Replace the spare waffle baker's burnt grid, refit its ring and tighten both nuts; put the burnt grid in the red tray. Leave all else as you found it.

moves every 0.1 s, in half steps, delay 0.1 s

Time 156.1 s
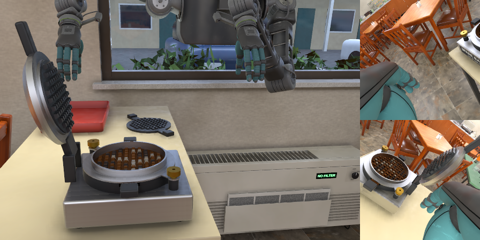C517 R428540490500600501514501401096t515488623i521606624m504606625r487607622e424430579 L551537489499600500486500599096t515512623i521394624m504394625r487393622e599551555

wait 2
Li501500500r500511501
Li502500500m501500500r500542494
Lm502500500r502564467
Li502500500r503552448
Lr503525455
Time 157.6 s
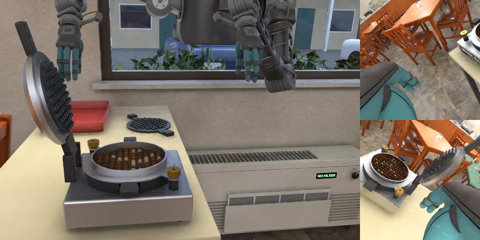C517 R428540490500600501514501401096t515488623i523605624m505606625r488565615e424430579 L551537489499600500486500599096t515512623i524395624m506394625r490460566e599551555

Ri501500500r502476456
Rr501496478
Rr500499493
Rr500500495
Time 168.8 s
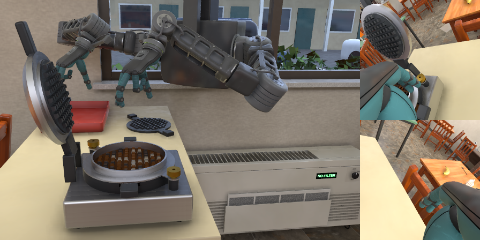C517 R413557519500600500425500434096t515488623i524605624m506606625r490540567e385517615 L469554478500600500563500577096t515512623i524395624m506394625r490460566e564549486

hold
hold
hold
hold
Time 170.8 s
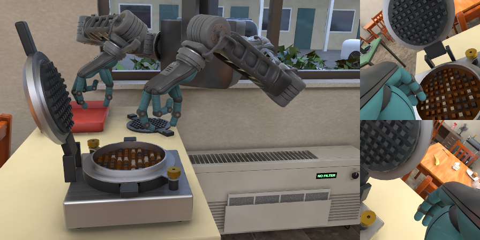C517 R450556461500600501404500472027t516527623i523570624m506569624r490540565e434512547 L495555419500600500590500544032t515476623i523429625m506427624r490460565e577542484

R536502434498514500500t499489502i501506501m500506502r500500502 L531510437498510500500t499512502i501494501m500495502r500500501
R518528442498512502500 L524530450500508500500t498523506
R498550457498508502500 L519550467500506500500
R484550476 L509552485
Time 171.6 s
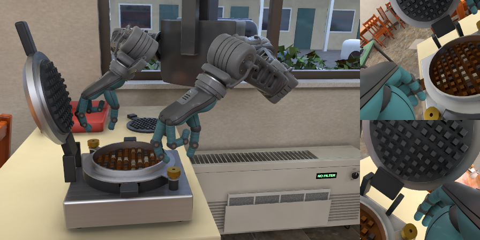C517 R454566446500600500402500482040t515519624i524574625m506574625r490540566e457520540 L502566406500600500593500537040t515481625i524426625m506426625r490460566e573542484

hold
R485522495t501503500m500499500 L494520501500502500500t500497500m500501500
R473542493500498500500t501511498i499495499m500495498r500500498 L487540502500504500500t501488498i499504500m500505499r500500499
R478548496t500502500i500498500m500498500r500500499 L489544502t500498500i500502500m500502500r499500500
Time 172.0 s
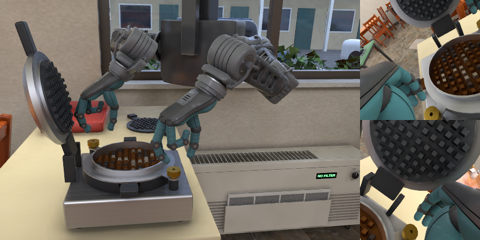C517 R452569445500600500402500482038t515520624i524574625m506574625r490540566e457523540 L501569406500600500593500536039t515480625i524426625m506426625r490460566e573544484

R490536498t501512498i499494500m500494499r500500499 L496530501t501488498i499505500m500505499r500500499
R500520498t500496501i500501501m500501501r500500501 L500516500t500504500i500500501m500499500r500500501
R502506498i500501500 Lt500504500i500499500
R498500500500500502500t499494501 Lt499507501
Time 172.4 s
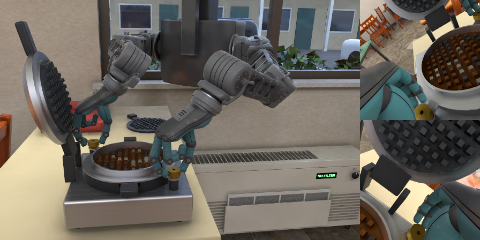C517 R450575445500600500402500481029t515526624i523570625m506570625r490540566e456525540 L501574406500600500594500535029t515474624i523429626m506429625r490460566e573546484

Lt500503501
R500500502t500499500
R500500502
R498500502
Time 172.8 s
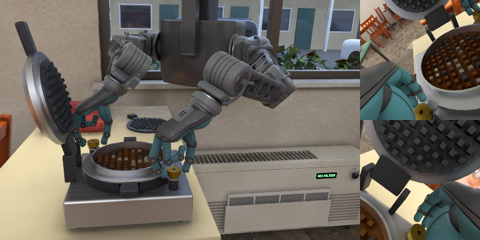C517 R450575445500600500402500481035t515522624i523572625m506572625r490540566e455525540 L500574406500600500594500535035t515479625i524428625m506428625r490460566e573546484

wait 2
R500500500
hold
Rt500505500i500496500m500495500 Lt500494500i500504501m500504501
hold
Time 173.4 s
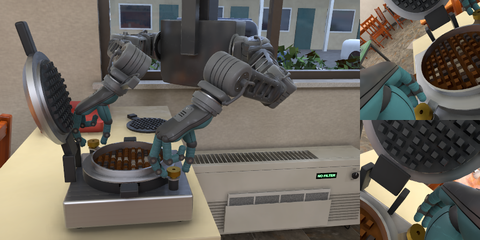C517 R450575445500600500402500481035t515522624i523572625m506572625r490540566e455525540 L500574406500600500594500535035t515478625i524428625m506428625r490460566e573546484

Rt500505500i500496500m500495500 Lt500494499i500505500m500504500
Rt500499500i500496500m500495500 Lt500494500i500507500m500506500
Rt500499500i500496500m500495500 Li500507500
Ri500496500m500499500 Lt499500500i500502500m500501500
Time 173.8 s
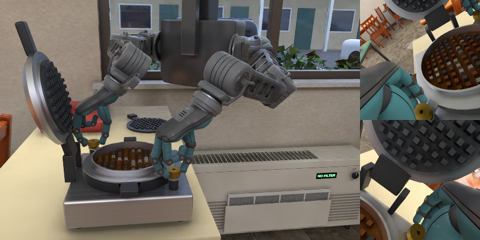C517 R450575445500600500402500481026t515524625i524567625m506566626r490540566e455525540 L500574406500600500594500535024t515472625i524433626m506433626r490460566e573546484

Ri500496500m500501500 Lt501491497i499504498m500503498r500500498
Ri500496500 Lt502481494i499508497m500507497r500500497
Rt501509498i500497499m500495498r500500499 Lt502476492i498511496m500510496
Rt501516496i499494498m500491497r500500497 Lt502478492r500500497
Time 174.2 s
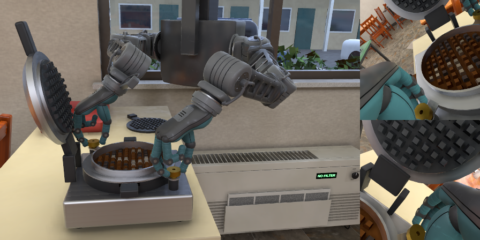C517 R449575445500600500402500481026t515524625i524564626m506566626r490540566e455525540 L500574406500600500594500535022t515472624i524434626m506434625r490460565e572546484

R502502500500496500500t501517496i499493498m500491497 L500500500500496500500t502477492i498513496m500511496r500500497
R500502500500474500500t501516496i499492498r500500497 L500498500500476500500
R500500500500452500500m500491497r500500497 L500498500500452500500r500500497
R498500500500440500500t502518495i498491497m500490496 L500498500500440500500
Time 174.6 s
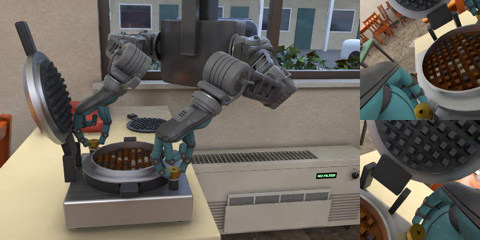C517 R450576445499600500404499473022t515527624i524564625m506564625r490540563e450525540 L500574406500600500591500542021t515471624i524435625m506434625r490460561e574547484

R500500500500426500500t501520494i498490496m500490496r500500497 L500498498500426500500
R500500500500412500500t501522493i498489496m499489496r500501497 L500498498500412500500r500499497
R500500500500404498500t500519495i498491497m499491497 L500498498500402500500
R500500498502400498500t499520494i498489497m499490496r500501497 L500498498500398500500
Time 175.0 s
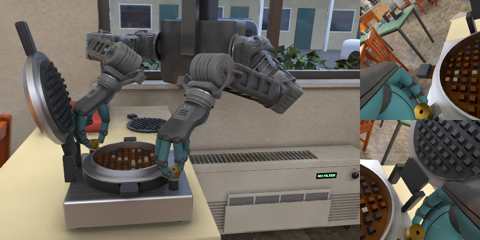C517 R449576445499600500431499428021t517527624i524564625m506563625r490541559e430524547 L500574406500600500557500582021t515471624i524435625m506434625r490459559e578550485

R500500500500402500500t499521494m500489496 L500498498500400500500r500499499
R500500500500408500500r500501498e460514525 L500498498498406500500
R498500500500412500500i498488496 L500498500498412500500
R498500498500414500500 L500498500500416500500
